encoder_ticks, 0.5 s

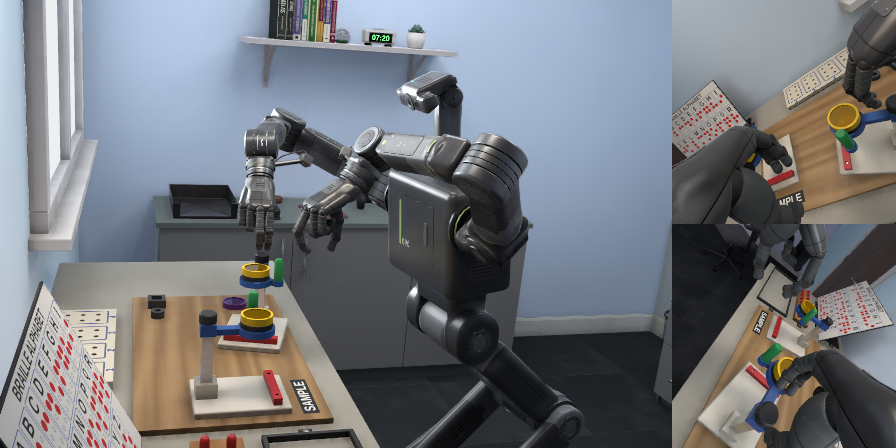R joints 125 45 -104 111 117 -53 -9, 434 -74 211, 1 0 -100, 34 94 0, 44, tips 14 17 124, 24 76 125, 6 76 125, -10 40 66, -21 39 60. L joints 141 41 -101 130 90 -82 89, 386 112 253, 1 1 -100, -100 -1 -1, 40, tips 15 -19 124, 24 -74 125, 6 -74 125, -10 -41 66, -21 -39 60. Torso joints 228. Base. Camera 973 1408 669, -42 -87 -25, -91 41 7
3475,2556,865,3305,3377,1447,1947,44,14,17,124,24,76,125,6,76,125,-10,40,66,-21,39,60,3649,2512,898,3524,3071,1110,3057,40,15,-19,124,24,-74,125,6,-74,125,-10,-41,66,-21,-39,60,228,0,0,2048

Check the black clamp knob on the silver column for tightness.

3474,2557,865,3306,3375,1448,1948,44,15,17,124,24,76,125,6,76,125,-10,41,66,-21,39,60,3614,2666,945,3546,3116,1193,2745,40,16,-20,124,23,-75,125,6,-74,125,-10,-41,66,-21,-39,59,228,0,0,2048
